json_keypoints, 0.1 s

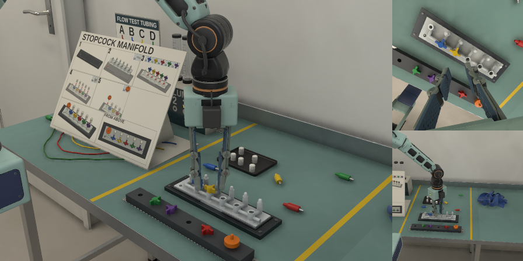R 400 -236 84, 0 0 -100, 71 -71 0, 32. Base. Camera -179 -740 520, 67 62 -40, 68 -73 -1
{"arm": {"points": [400.4, -236.7, 204.2, 381.9, -217.9, 84.2, 419.0, -255.1, 84.2]}, "base": [0.0, 0.0, 0.000]}

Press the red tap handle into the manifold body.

{"arm": {"points": [366.3, -265.3, 198.6, 347.7, -246.5, 78.6, 384.6, -283.9, 78.5]}}
